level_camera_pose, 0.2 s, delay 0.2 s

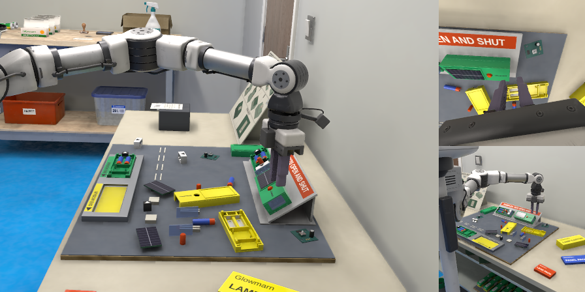R 148 405 950, -1 100 0, 33 0 -94, 21. Base. Camera 1346, 2 33 94, 100 -5 0
R537601488499600500533500406021 B500500500

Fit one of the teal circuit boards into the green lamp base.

R555611474500600500538500408021
